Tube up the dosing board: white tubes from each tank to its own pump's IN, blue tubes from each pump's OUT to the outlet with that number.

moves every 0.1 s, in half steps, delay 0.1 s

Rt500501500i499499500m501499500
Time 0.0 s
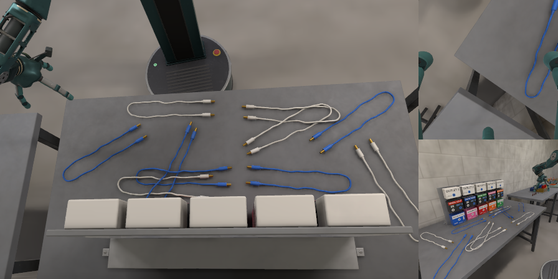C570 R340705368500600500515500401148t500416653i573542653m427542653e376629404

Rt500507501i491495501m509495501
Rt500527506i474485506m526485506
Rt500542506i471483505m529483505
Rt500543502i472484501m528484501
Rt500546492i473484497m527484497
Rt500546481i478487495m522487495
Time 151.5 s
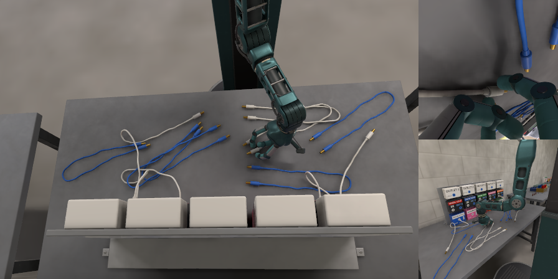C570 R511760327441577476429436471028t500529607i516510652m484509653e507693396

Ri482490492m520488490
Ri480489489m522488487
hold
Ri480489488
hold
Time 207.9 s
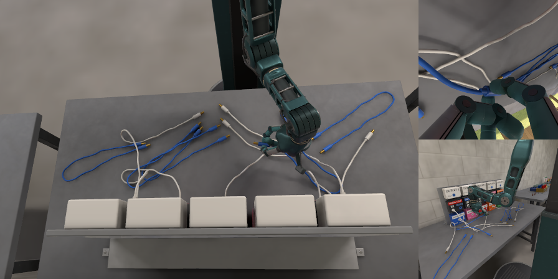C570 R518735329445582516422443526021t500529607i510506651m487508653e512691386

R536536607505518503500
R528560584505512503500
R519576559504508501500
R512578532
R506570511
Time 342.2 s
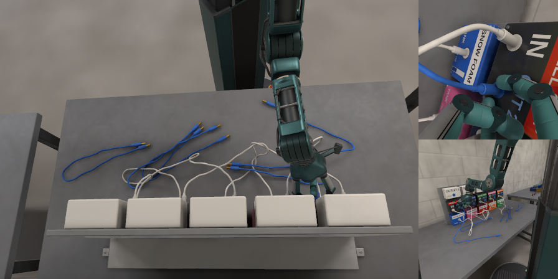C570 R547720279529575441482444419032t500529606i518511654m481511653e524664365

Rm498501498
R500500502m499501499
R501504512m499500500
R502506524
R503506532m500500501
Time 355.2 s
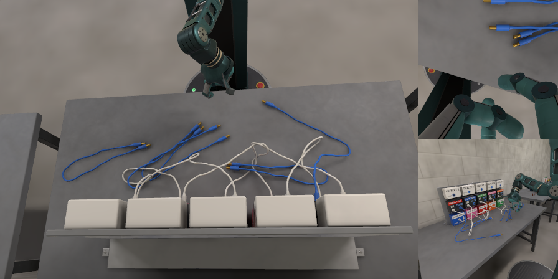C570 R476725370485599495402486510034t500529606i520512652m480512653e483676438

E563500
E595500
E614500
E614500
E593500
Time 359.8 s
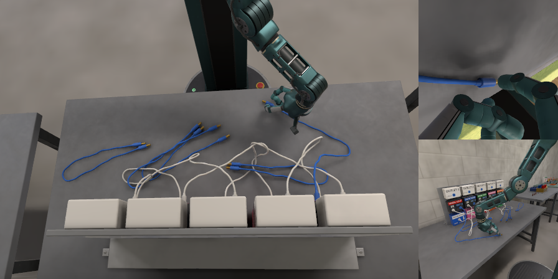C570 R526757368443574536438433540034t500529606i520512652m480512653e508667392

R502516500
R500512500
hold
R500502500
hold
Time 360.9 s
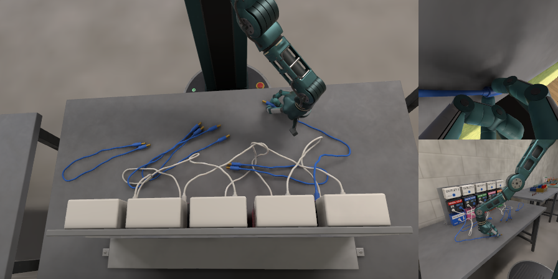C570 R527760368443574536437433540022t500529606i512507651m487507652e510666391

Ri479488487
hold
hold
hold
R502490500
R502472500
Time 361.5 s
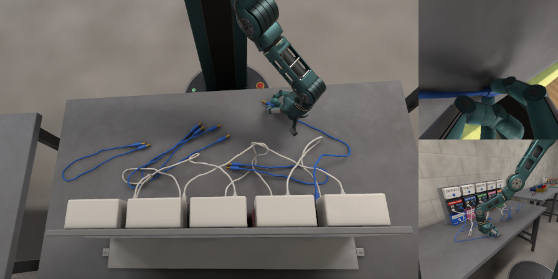C570 R526759368443574536438433540021t500529606i510506651m487508652e509666391

R500446500
R498428500
R498430502
R498446502
R500470500
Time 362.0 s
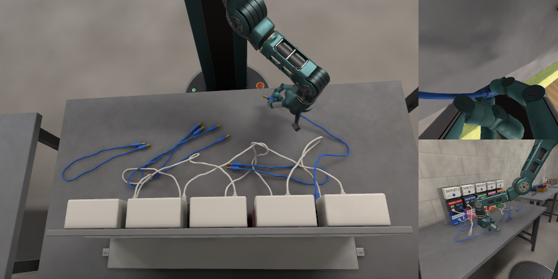C570 R527745368444575536437434540021t500529606i510506651m486508653e502671398

hold
hold
R500500500
R498496498
R494484490504494490500
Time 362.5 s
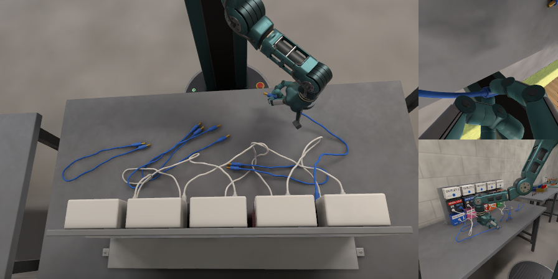C570 R527743368444574536437433540021t500529606i510506651m486508653e502671398

R486470478510488480500
R477456466513478468500
R473444457511468458500
R469436453505460452500
R467434449497454450500
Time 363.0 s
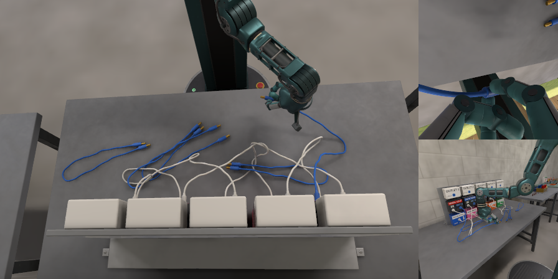C570 R522733360458584533416450522021t500529606i510506651m486508653e493674399

R467436449487450450500
R469440449479448452500
R471444449473448455500
R473448447467450459500
R475454446461452463500
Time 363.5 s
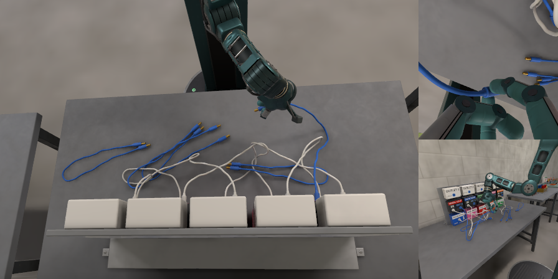C570 R516718348486599508402487488021t500529606i510506651m486508653e485675401

R475456444455452467500
R477460444453454471500
R477462440451456471500
R479464438448460473500
R479466436446462477500
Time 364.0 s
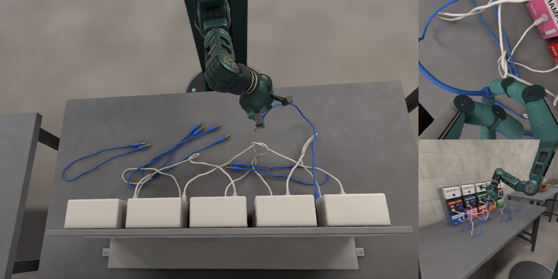C570 R511707332520593470414502450021t500529606i510506651m486508653e479676403

R483466436448464479500
R485468434448464481500
R487468430448466481500
R491470426450468483500
R495472424454472485500
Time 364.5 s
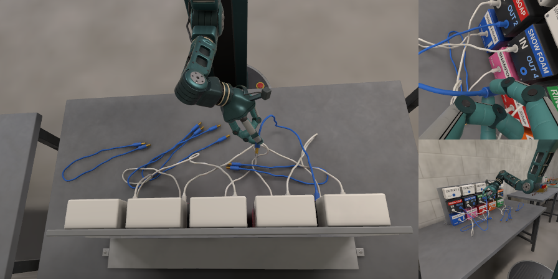C570 R507697312553562443435486425021t500529606i510506651m486508653e474673394

R501474424458476487500
R507478432468484491500
R513484442480490494500
R519490452490494498500
R519494462
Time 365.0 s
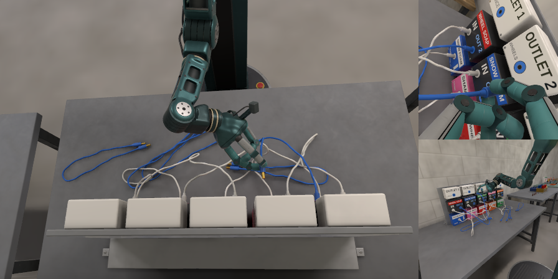C570 R509691295568540438446470421021t500529606i510505651m486508653e471667380

R512498478
R504500492
hold
hold
hold
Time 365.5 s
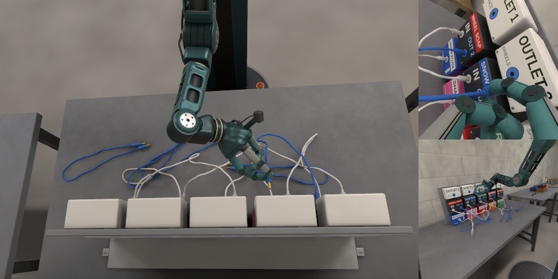C570 R511690291568540438447469421021t500529606i510505651m486508653e472666378

hold
hold
hold
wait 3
R514494492506504498500
R530490485514508498500
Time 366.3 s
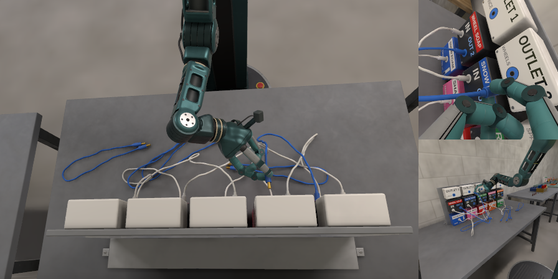C570 R511690291568540438447469421021t500529606i509505651m486508653e472666378

R538488479518510500500
R536490481516508500500
R522492488510506500500
hold
hold
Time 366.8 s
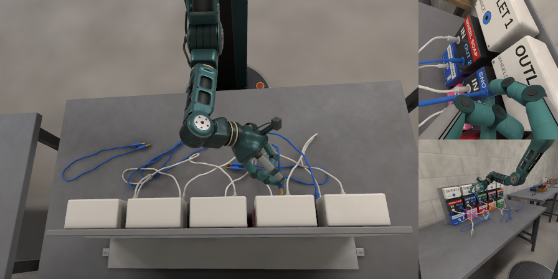C570 R519688287564547439441479422021t500529606i509505651m486508653e475664374

hold
hold
hold
hold
hold
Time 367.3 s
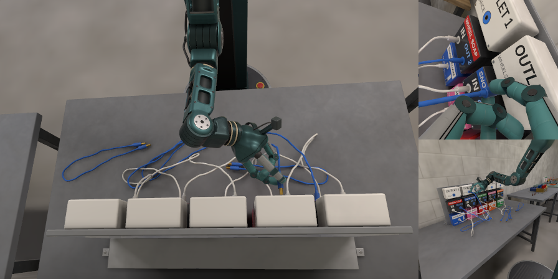C570 R518688287564547439441479422021t500529606i509505651m486508653e475664374

R500498496496500500500
R498498492492502500500
R498500490
R500500492
R500500490
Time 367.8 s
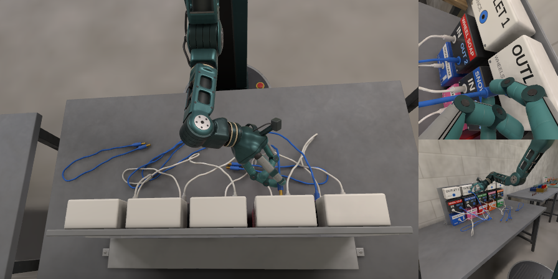C570 R518688285563545437440476423021t500529606i509505651m486508653e475664374

R500500490
R500500490
R500498490
hold
hold
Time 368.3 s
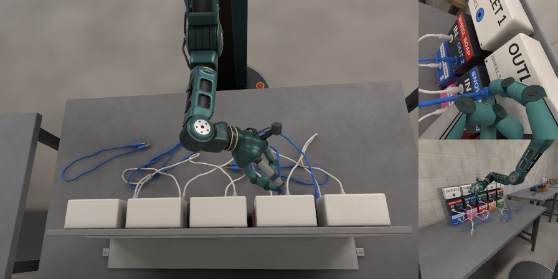C570 R518688283563545437440476423021t500529606i509505651m486508653e475662372

hold
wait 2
R500500494
R500500488
R500498484
R500498484
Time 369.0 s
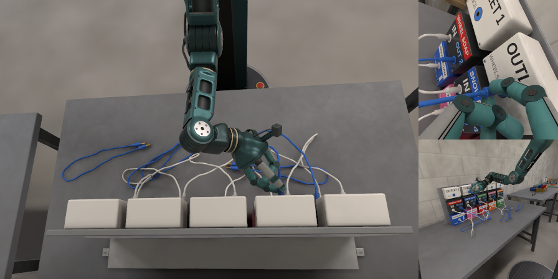C570 R518688282563545437440476423021t500529606i509505651m486508653e475661370

hold
hold
R500500490i499499497m498501499
Ri512507499m489506500
Ri512507499m486508500
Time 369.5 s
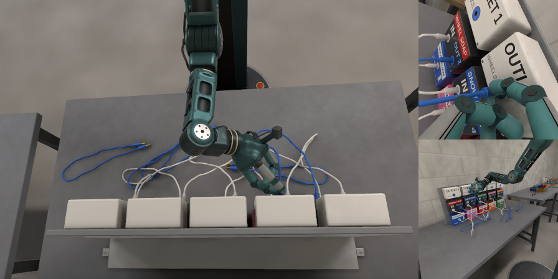C570 R518688280563545437440476423022t500529606i509505650m484509653e475660368

Ri512507498
Ri507504502m499500500
Ri502501503m506497500
Ri499499505m507496500
Ri496498504
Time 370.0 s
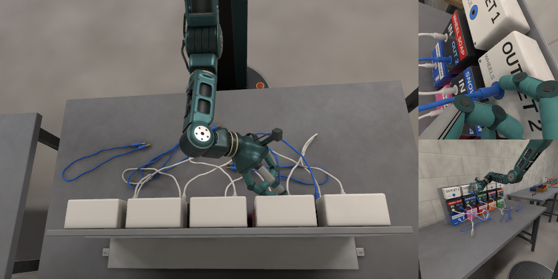C570 R518688280563545437440476423037t500529606i522512651m477513653e475660368

Ri496498504
Ri498499502
Ri501500499
Ri505503497
R500500502i509505497
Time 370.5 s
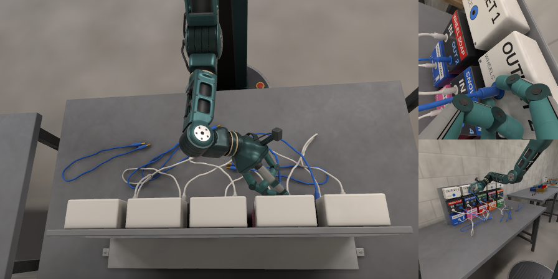C570 R518688280563545437440476423032t500529606i518510654m480511653e475660368

R502502512i504502498
R504506522i502501498
R503506528i498499500
R503506528i498499501
R502504518
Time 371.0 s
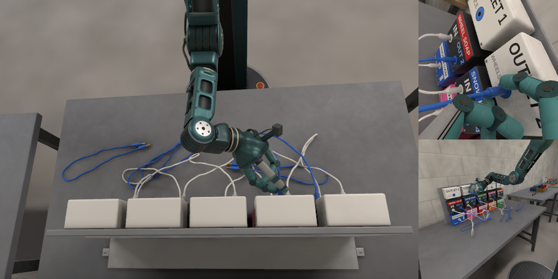C570 R519689283563545437440476423035t500529606i522513651m480511653e475663372

R502502508
Rm499500500
hold
Ri491495501m508495500
Ri479488491m523487487
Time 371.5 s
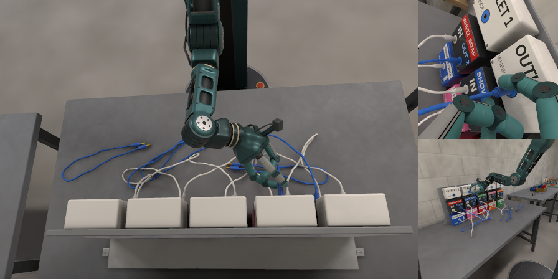C570 R519689286563545437440476423034t500529606i520512652m480512653e476664374

Ri476486486m524486486
Ri479488485m520488485
Ri478488482m518490485
hold
R498500500
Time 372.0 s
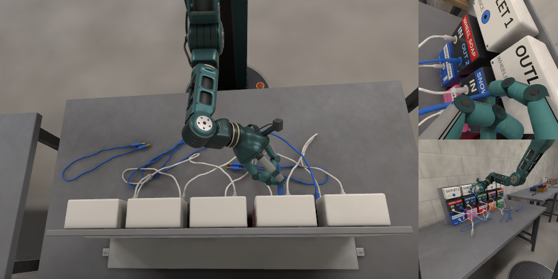C570 R519689286563545437440476423016t500529606i508505648m492505648e476664374

hold
hold
hold
R498500490
R498500482
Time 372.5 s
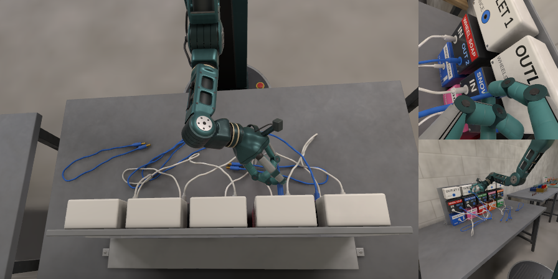C570 R519689285563545437441476423015t500529606i508505647m492505647e476664374

R498500476
R497498472
R497498464
R497500458
R495500458m520488483
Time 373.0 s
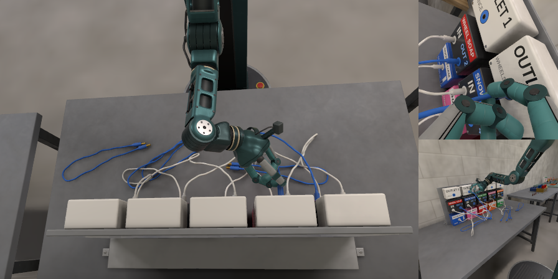C570 R520689284564545438441476422014t500529606i506504645m492505646e475661371

Rm521488482
hold
Rm520488482
R493498462
R493498468
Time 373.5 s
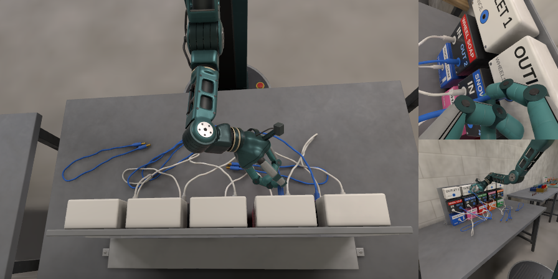C570 R520689283564545438442477422013t500529606i505503643m492504644e476661369

R492498478
R492498488
R492498498
R492498504
R492498506
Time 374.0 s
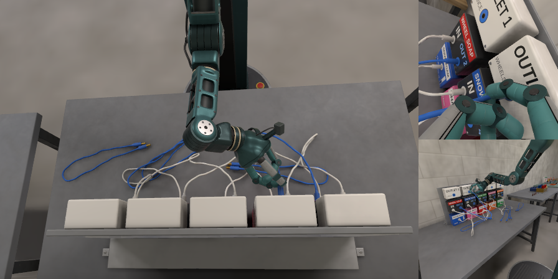C570 R520690284563545437441476423013t500529606i505503644m492504644e476663372

R492496506
R494496506
hold
Ri481489485
Ri481489484
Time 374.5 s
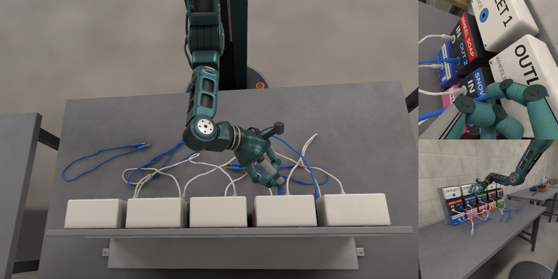C570 R520690284563545437440476423013t500529606i505503645m492505645e476663373

Ri511506503m487507508
Ri513508501
R494496504i512507498
Ri515509501
Ri508505505
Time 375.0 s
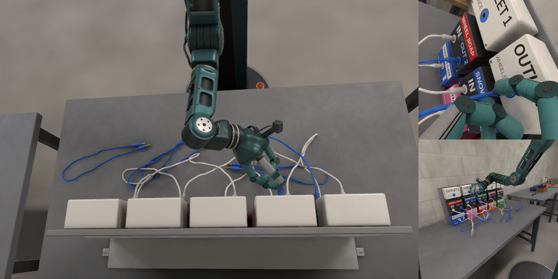C570 R519689285563545437440476424031t500529606i517510644m481511652e475663373

Ri502501506
R502500500i497499505
hold
hold
hold
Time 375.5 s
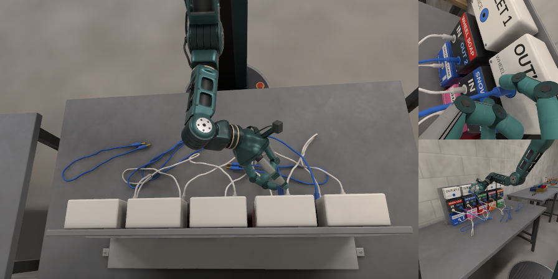C570 R519689285563545437440476423035t500529606i521512652m480512652e475663373

hold
R484490514
R467482531498500502500
R451482551490498508500
R441486563480496514500
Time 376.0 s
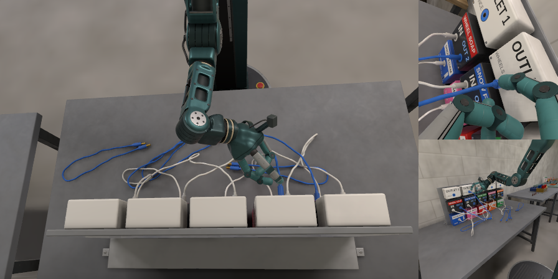C570 R515687289563545436441474424035t500529606i521512652m480512652e474665376

R437496575472494521500
R434506583465494529500
R434518593461492539500
R432526599461490547500
R432536605465488555500
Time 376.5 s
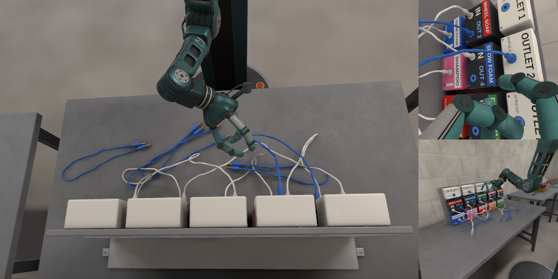C570 R498688309556540428456440433034t500529606i521512652m480512652e473674397

R434544607471484561500
R436554603481478566500
R438562599491470568500
R444570589503462566500
R451578577513456560500
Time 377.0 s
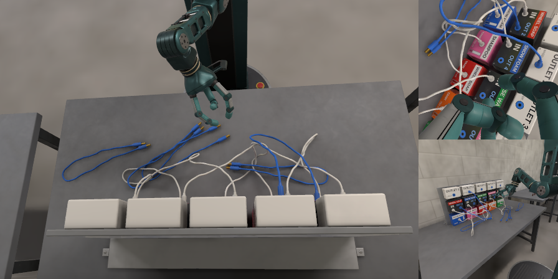C570 R479703338545557431516419443035t500529606i521512652m480512652e480678425

R459592553519452548500
R469604527523450538500
R486606494520456524500
R501598468512466512500
R511586450504478504500
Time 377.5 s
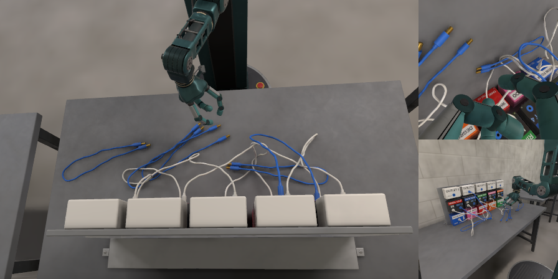C570 R473726345547578458557437447035t500529606i521512652m480512652e479678423

R515576442498484500500
R519564440498484500500
R521556438498482500500
R523546438500484500500
R523538442500488500500
